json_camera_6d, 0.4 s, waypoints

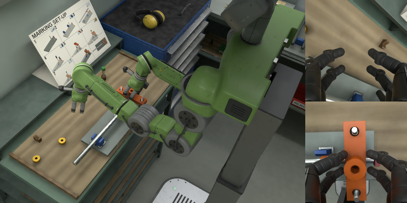R -102 -36 1626, -31 53 79, 51 -61 61, 31, tips 19 -22 144, 18 26 145, -18 29 146, -18 -31 147. L -338 10 1523, -26 46 85, 0 -88 48, 41, tips 19 29 147, 18 -29 147, -18 -29 147, -18 29 147. Base. Camera 1315, 10 -66 -75
{"right": {"position": [-0.102, -0.036, 1.626], "rotation": [-0.803, -0.591, 0.076, 0.507, -0.610, 0.610], "gripper": 0.031, "thumb": [0.019, -0.022, 0.144], "index": [0.018, 0.026, 0.145], "middle": [-0.018, 0.029, 0.146], "ring": [-0.018, -0.031, 0.147]}, "left": {"position": [-0.338, 0.010, 1.523], "rotation": [-0.966, -0.128, -0.224, 0.004, -0.877, 0.481], "gripper": 0.041, "thumb": [0.019, 0.029, 0.147], "index": [0.018, -0.029, 0.147], "middle": [-0.018, -0.029, 0.147], "ring": [-0.018, 0.029, 0.147]}, "base": [0.000, 0.000, 0.000]}

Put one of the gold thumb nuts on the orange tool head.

{"right": {"position": [-0.098, -0.062, 1.604], "rotation": [-0.806, -0.586, 0.082, 0.506, -0.611, 0.609], "gripper": 0.055, "thumb": [0.019, -0.035, 0.146], "index": [0.018, 0.035, 0.147], "middle": [-0.018, 0.034, 0.146], "ring": [-0.018, -0.034, 0.146]}, "left": {"position": [-0.389, 0.104, 1.482], "rotation": [-0.730, 0.470, -0.497, -0.669, -0.641, 0.376], "gripper": 0.041, "thumb": [0.019, 0.029, 0.147], "index": [0.018, -0.029, 0.147], "middle": [-0.018, -0.029, 0.147], "ring": [-0.018, 0.029, 0.147]}, "base": [0.000, 0.000, 0.000]}
